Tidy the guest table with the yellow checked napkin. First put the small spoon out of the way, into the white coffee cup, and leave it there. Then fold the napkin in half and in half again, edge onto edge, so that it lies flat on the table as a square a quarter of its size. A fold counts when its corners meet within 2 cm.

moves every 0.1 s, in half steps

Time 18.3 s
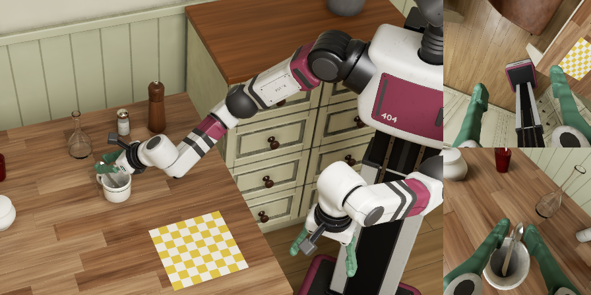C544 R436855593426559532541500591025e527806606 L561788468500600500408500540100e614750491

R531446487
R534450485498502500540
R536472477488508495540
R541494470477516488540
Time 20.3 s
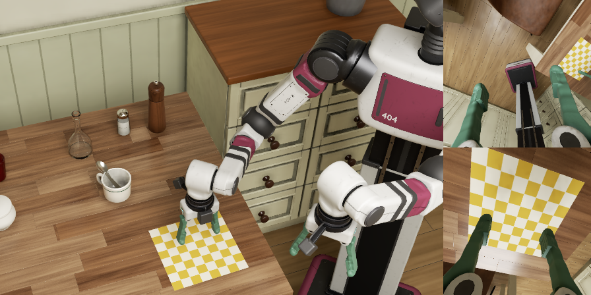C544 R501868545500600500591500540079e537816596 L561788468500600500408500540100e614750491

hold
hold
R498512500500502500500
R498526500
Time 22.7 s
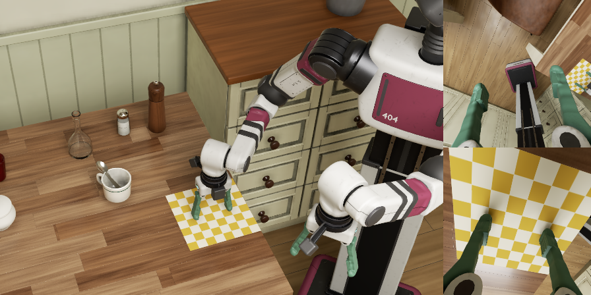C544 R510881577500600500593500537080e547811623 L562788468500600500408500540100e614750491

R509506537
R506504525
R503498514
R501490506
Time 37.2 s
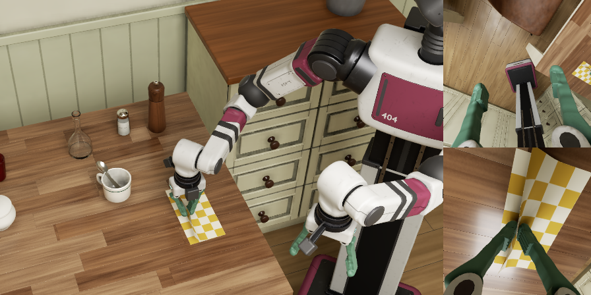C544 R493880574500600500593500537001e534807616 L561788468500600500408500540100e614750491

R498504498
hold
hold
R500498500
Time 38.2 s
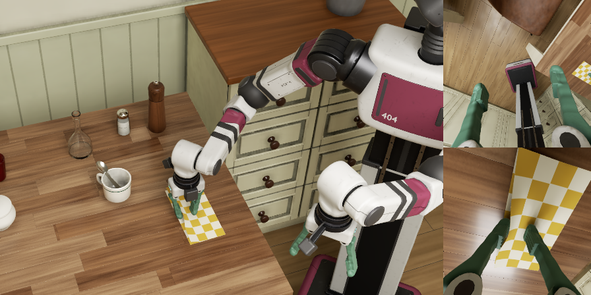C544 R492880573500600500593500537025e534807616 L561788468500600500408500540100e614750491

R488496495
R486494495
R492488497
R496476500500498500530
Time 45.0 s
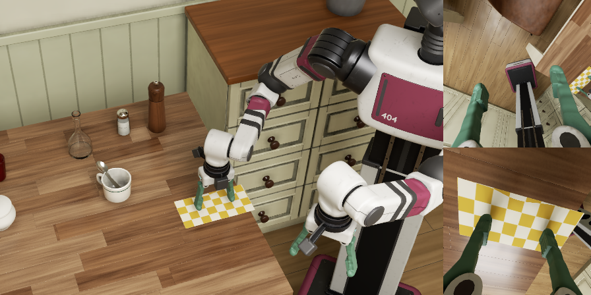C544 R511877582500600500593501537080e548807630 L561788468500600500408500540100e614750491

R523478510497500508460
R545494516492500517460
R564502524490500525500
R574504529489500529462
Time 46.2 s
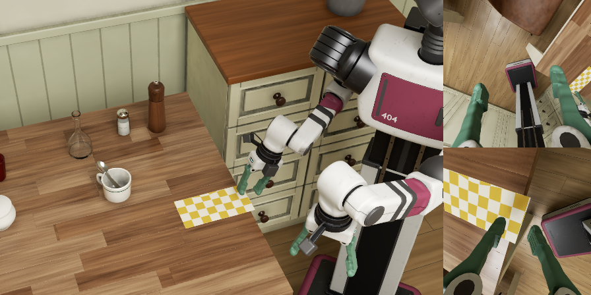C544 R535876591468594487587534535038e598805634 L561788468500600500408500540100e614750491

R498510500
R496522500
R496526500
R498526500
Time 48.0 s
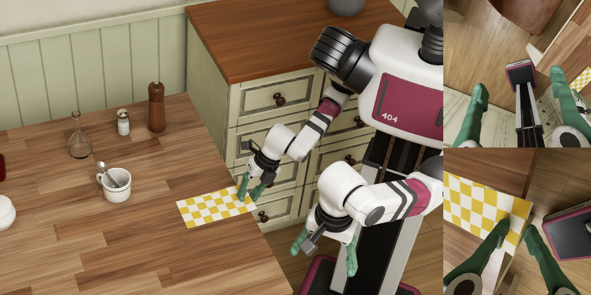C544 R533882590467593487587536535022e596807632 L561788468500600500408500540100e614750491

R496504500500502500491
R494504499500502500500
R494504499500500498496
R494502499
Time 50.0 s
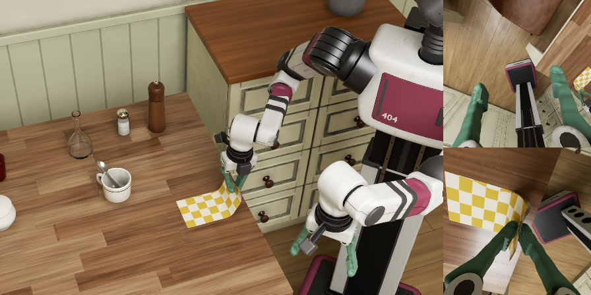C544 R522868586493600497593507537002e560803639 L561788468500600500408500540100e614750491

R415472466495500512500
R407506463500500502500
R409530463503500492500
R415542466505500488500
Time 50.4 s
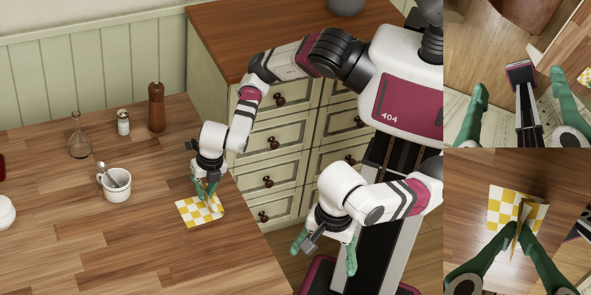C544 R502871578495600498593506536002e540801632 L561788468500600500408500540100e614750491

R426544471505500488500
R454540480503500492500
R479534490
R496520498
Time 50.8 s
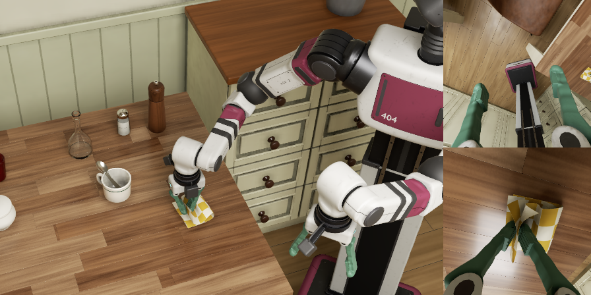C544 R493879574500600499593500536002e534806618 L561788468500600500408500540100e614750491

R502506500
R502502502500498500500
hold
hold
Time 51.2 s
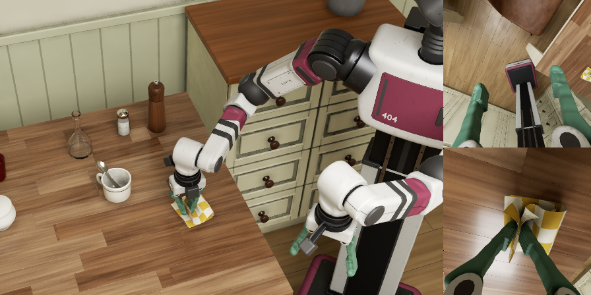C544 R493879575500600499593500537002e534807618 L561788468500600500408500540100e614750491

hold
hold
hold
hold
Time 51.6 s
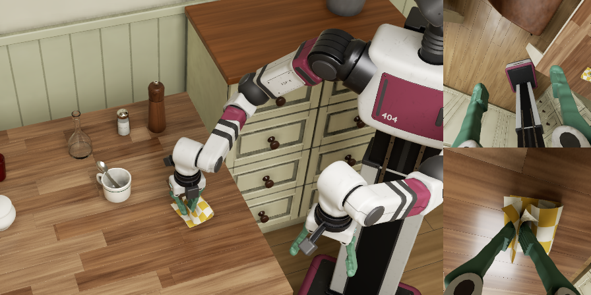C544 R493879575500600499593500537002e534807618 L561788468500600500408500540100e614750491

hold
hold
hold
hold
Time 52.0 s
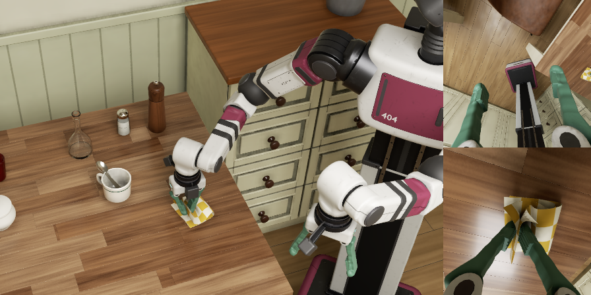C544 R493879575500600499593500537002e534807618 L561788468500600500408500540100e614750491

hold
hold
hold
hold
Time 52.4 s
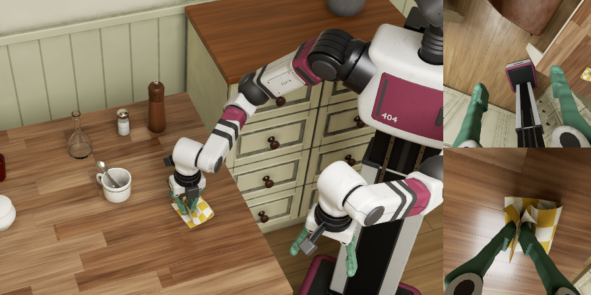C544 R493879575500600499593500537002e534807618 L561788468500600500408500540100e614750491

hold
hold
hold
hold
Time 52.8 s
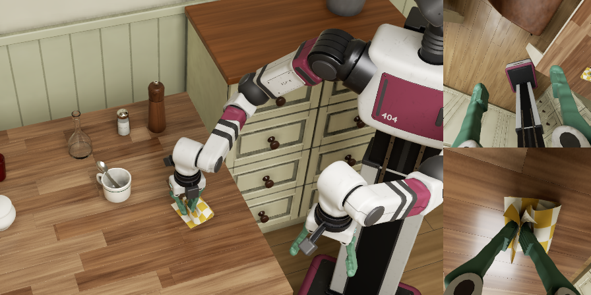C544 R493879575500600499593500537002e534807618 L561788468500600500408500540100e614750491

hold
hold
hold
hold
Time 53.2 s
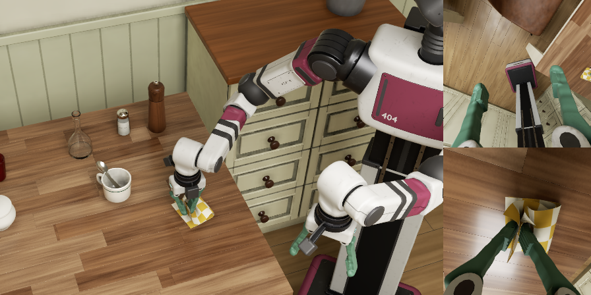C544 R493879575500600499593500537002e534807618 L561788468500600500408500540100e614750491

hold
hold
hold
hold
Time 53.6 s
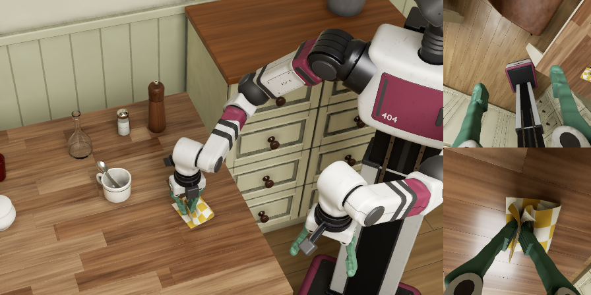C544 R493879575500600499593500537002e534807618 L561788468500600500408500540100e614750491

hold
hold
hold
hold
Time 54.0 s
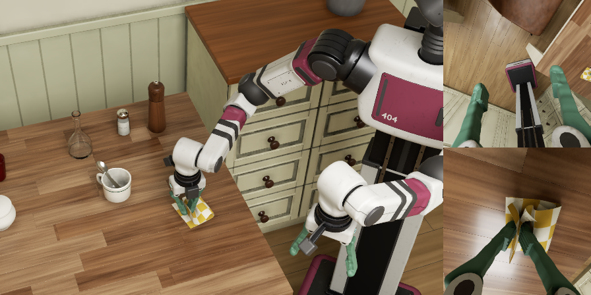C544 R493879575500600499593500537002e534807618 L561788468500600500408500540100e614750491

hold
hold
hold
hold
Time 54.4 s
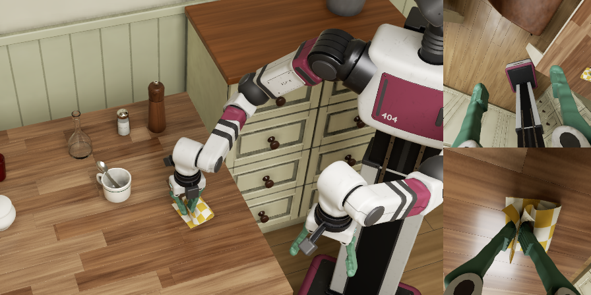C544 R493879575500600499593500537002e534807618 L561788468500600500408500540100e614750491

hold
hold
hold
hold
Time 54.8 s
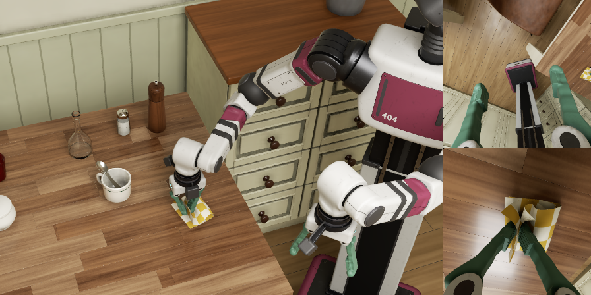C544 R493879575500600499593500537002e534807618 L561788468500600500408500540100e614750491

hold
hold
hold
hold
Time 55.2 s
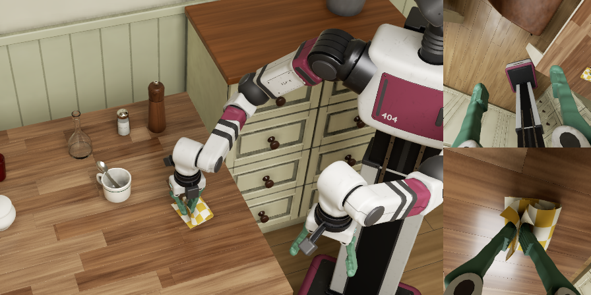C544 R493879575500600499593500537002e534807618 L561788468500600500408500540100e614750491

hold
hold
hold
hold
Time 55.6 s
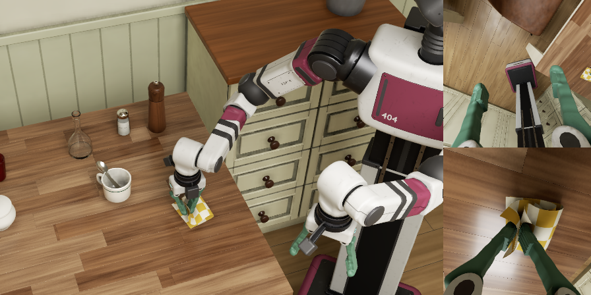C544 R493879575500600499593500537002e534807618 L561788468500600500408500540100e614750491

hold
hold
hold
hold
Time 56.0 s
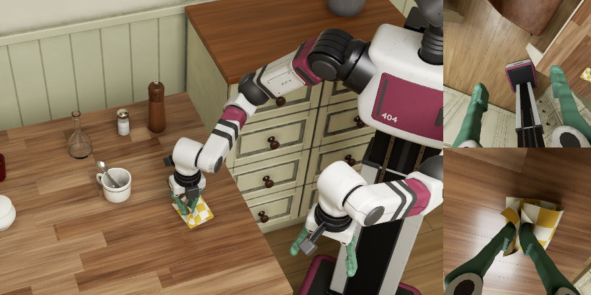C544 R493879575500600499593500537002e534807618 L561788468500600500408500540100e614750491

hold
hold
hold
hold
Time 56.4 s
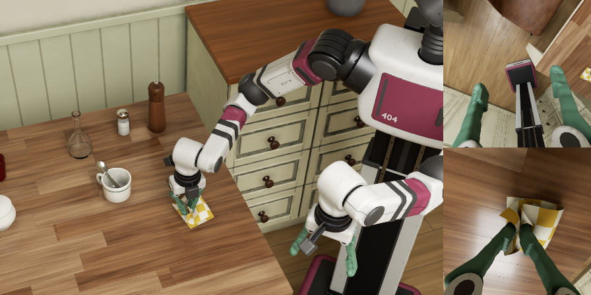C544 R493879575500600499593500537002e534807618 L561788468500600500408500540100e614750491

hold
hold
hold
hold
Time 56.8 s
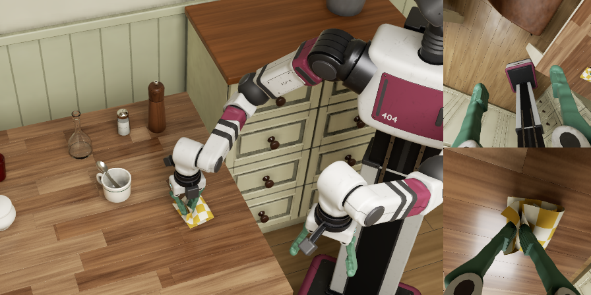C544 R493879575500600499593500537002e534807618 L561788468500600500408500540100e614750491

hold
hold
hold
hold
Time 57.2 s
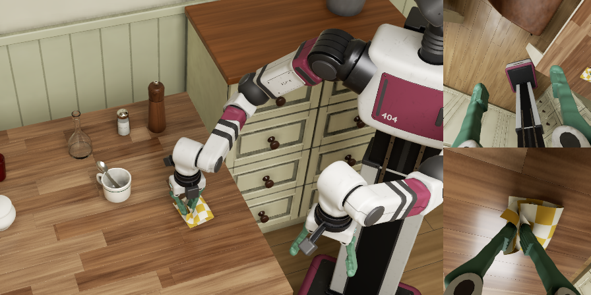C544 R493879575500600499593500537002e534807618 L561788468500600500408500540100e614750491

hold
hold
hold
hold
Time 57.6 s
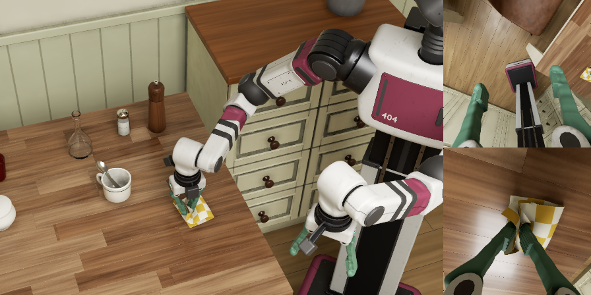C544 R493879575500600499593500537002e534807618 L561788468500600500408500540100e614750491

hold
hold
hold
hold
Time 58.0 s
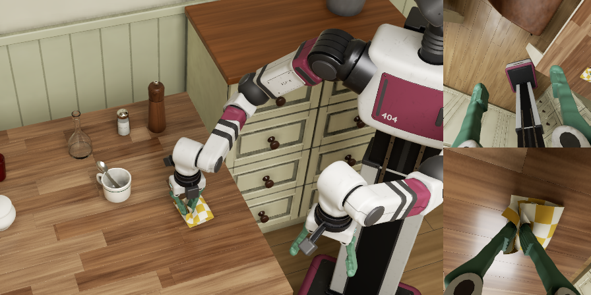C544 R493879575500600499593500537002e534807618 L561788468500600500408500540100e614750491

hold
hold
hold
hold
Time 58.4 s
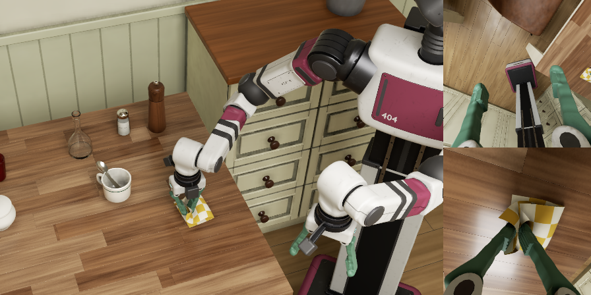C544 R493879575500600499593500537002e534807618 L561788468500600500408500540100e614750491

hold
hold
hold
hold
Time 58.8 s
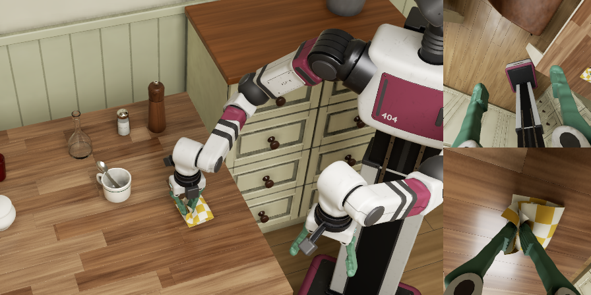C544 R493879575500600499593500537002e534807618 L561788468500600500408500540100e614750491

R500500500500490500500
R500500500500480500523
R500500500500484500500
hold
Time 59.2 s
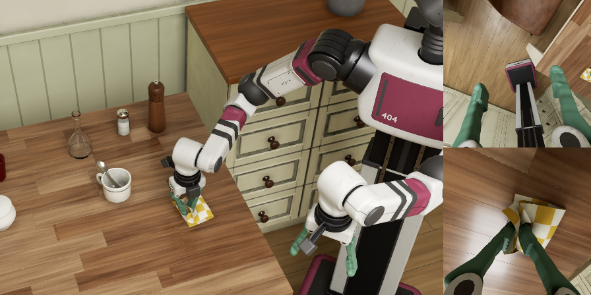C544 R493879575500600499589500546002e534807618 L561788468500600500408500540100e614750491

hold
hold
hold
hold
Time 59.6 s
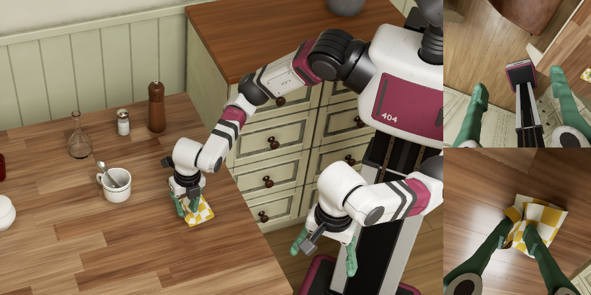C544 R493879575500600499589500546024e534807618 L561788468500600500408500540100e614750491

hold
hold
R498498498
R494496497
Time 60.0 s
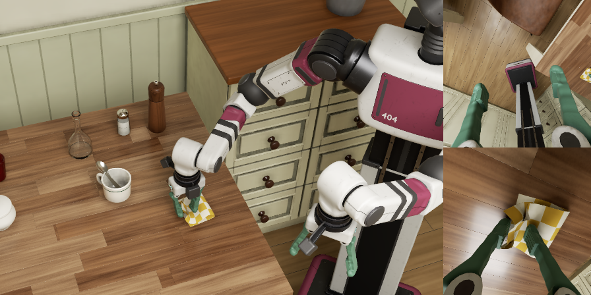C544 R492879574500600499589500546025e534807617 L561788468500600500408500540100e614750491

R490496495
R489496493
R490488495
R494476497500498500520
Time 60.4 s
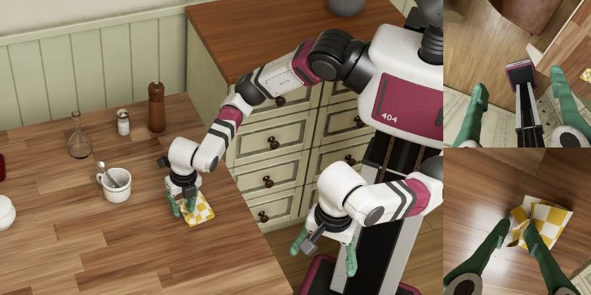C544 R490878573500600499589500546025e532806616 L561788468500600500408500540100e614750491

R496460500500490500500
R500450500500478500500
R506462503500454500500
R511482507500432500500
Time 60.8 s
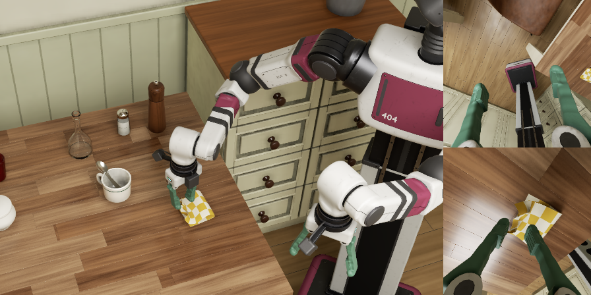C544 R491868574500600500573500568031e528799621 L561788468500600500408500540100e614750491

R515492507500424500500
R515492507500422500500
R515492509500422500500
R515492509500422500500
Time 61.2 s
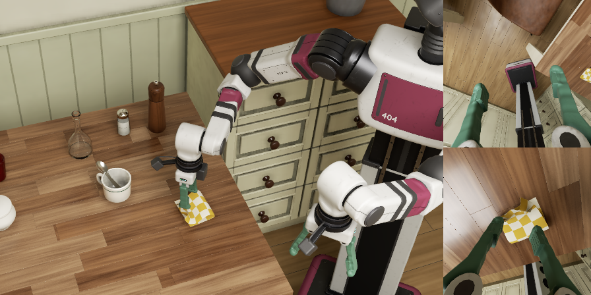C544 R494867576500600500521500598045e529797625 L561788468500600500408500540100e614750491

R515492509500422500500
R515492509500424500500
R515492507500430500500
R514494505500438500500
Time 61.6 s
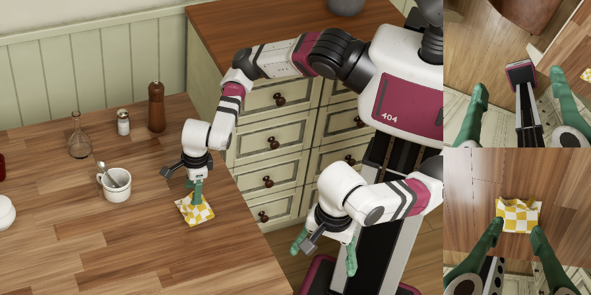C544 R497865577500600500466500594045e530795628 L561788468500600500408500540100e614750491

R510496505500454500500
R504496502500472500500
R502498502500488500500
hold
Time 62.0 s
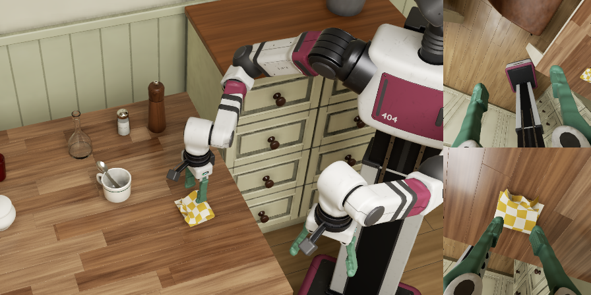C544 R498864578500600500449500586045e530794629 L561788468500600500408500540100e614750491

hold
R502502500500510500492
R502502500500520500500
R504504498498536500500
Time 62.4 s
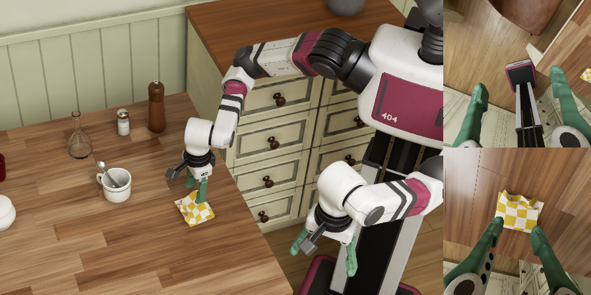C544 R499865578500600499459501591044e531794629 L561788468500600500408500540100e614750491

R508506499496554500500
R510508501496564502500
R510508501494570501500
R508508499494572501500
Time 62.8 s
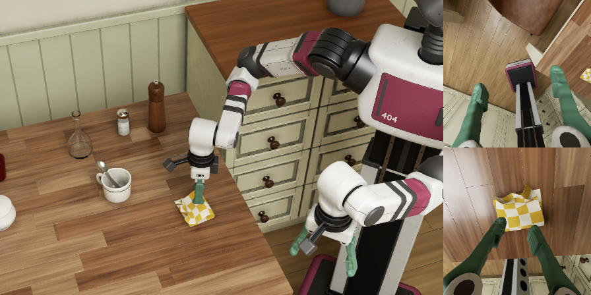C544 R501867578498600496508504600037e533795631 L561788468500600500408500540100e614750491

R508508499496572502500
R510510499496572502500
R510510501496572502500
R510508501496572502500
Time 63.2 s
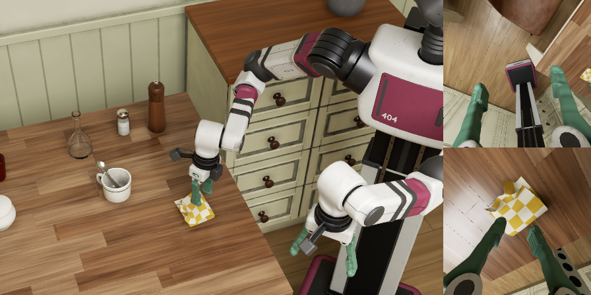C544 R503869578494600495559508580037e538799632 L561788468500600500408500540100e614750491

R508510501494570501500
R506518501496562502500
R506526501498548502500
R504534500498526500500
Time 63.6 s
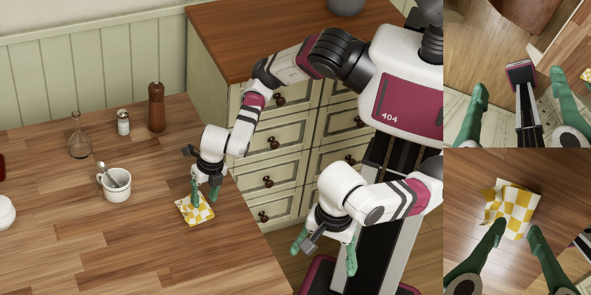C544 R504873578491599495587510549037e543804630 L561788468500600500408500540100e614750491

R502540500498508500500
R500532498
R502520500500500500495
R504510502500500502500
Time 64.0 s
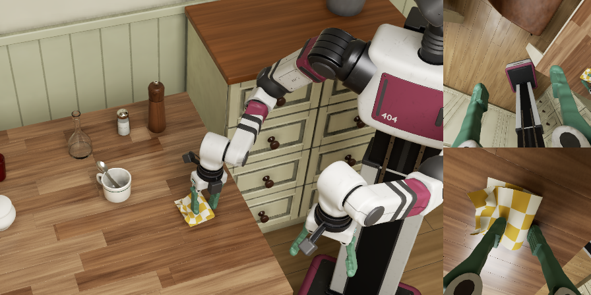C544 R504880578491599495588510547037e547808627 L561788468500600500408500540100e614750491

R504504502500500504490
R504500502
R506500503498500502486
R506500503498500504500
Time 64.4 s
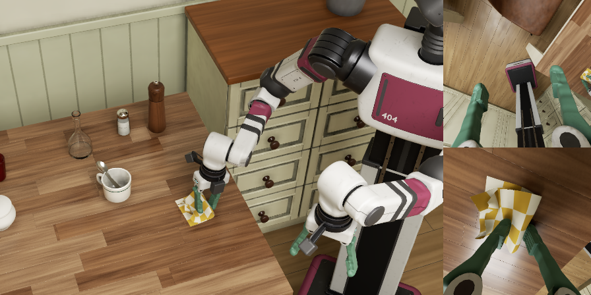C544 R505880579489599494587513547021e549809628 L561788468500600500408500540100e614750491

R504500502497500506495
R504500502497500506500
R504500502497500506495
R504502502497500506500
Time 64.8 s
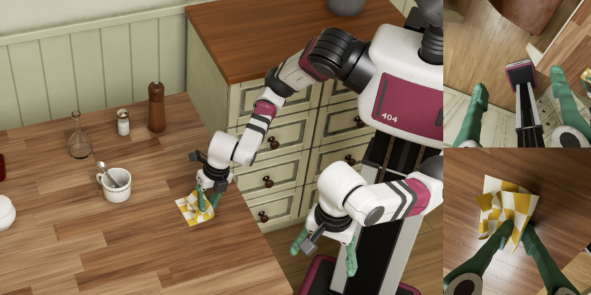C544 R506880579484598492587518547013e552809629 L561788468500600500408500540100e614750491

R504502500498500504500
R502500500498500502500
hold
hold
hold
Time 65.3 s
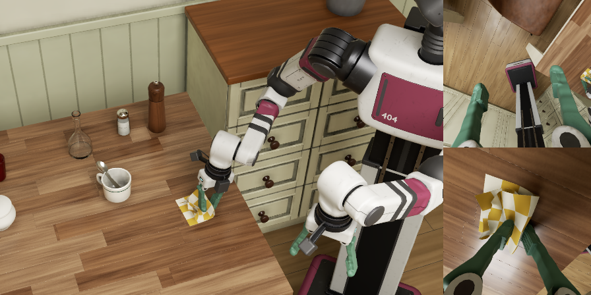C544 R506880579483598490586520546012e554809630 L561788468500600500408500540100e614750491

R506498503503500494515
R510496505507500489500
R510494505507500489500
R510492505507500489500
